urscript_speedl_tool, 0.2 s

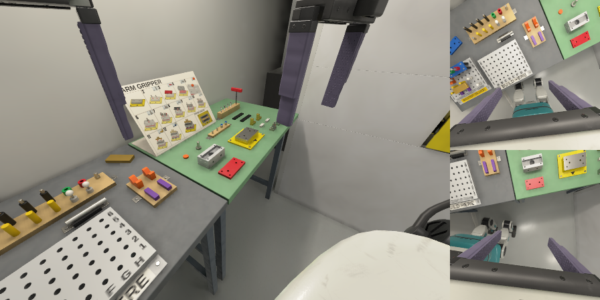R 150 105 281, 0 100 0, 81 0 59, 128. L -186 98 151, 0 100 0, 81 0 59, 128. Base. Head -36 35. Camera 1277, 0 57 82, 100 0 0

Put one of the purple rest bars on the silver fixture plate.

speedl(in_tool([0.005, 0.003, 0.000, 0.00, 0.00, 0.00]), a=5) # right
rq_move(0) # right
speedl(in_tool([0.000, 0.000, 0.000, 0.00, 0.00, 0.00]), a=5) # left
rq_move(0) # left
set_base([0.130, 0.007, 0.58])
set_head([0.00, 0.00])
